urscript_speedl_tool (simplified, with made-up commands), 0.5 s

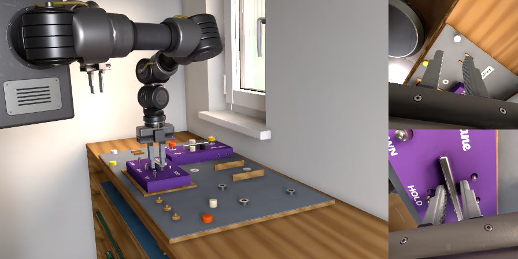R -129 359 1211, 0 100 -1, 92 0 40, 22. L -378 156 1547, 0 100 0, 68 0 73, 30. Base. Camera 420, -1 21 98, 100 4 0

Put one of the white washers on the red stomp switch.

right: speedl(in_tool([-0.001, -0.001, -0.031, 0.00, 0.00, 0.00]), a=5)
right: rq_move(205)
left: speedl(in_tool([0.000, 0.000, 0.000, 0.00, 0.00, 0.00]), a=5)
left: rq_move(186)
set_base([0.000, 0.000, 0.000])
